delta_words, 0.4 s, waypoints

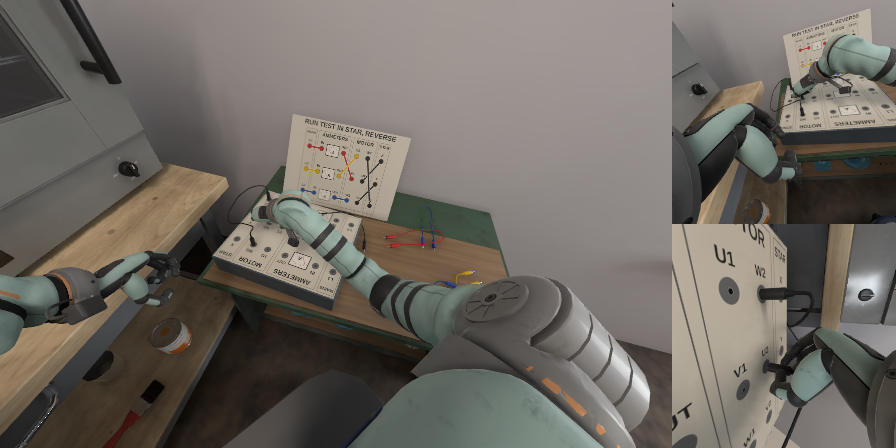R -157 512 463, 2 78 63, -100 0 2, 2, tips 13 28 90, 15 49 91, 6 37 57. L -245 388 180, 47 88 8, 17 0 -98, 11, tips 14 -22 90, 14 -57 92, 6 -36 62. Base. Head -36 41. Camera 613, 7 75 66, 100 -9 0

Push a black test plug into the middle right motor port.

R up 12 away 1 tipaway 0 open 6t501497501i500504500m499500506 L right 0 close 1t500500500i500500500m500500500 B500500500 E500500
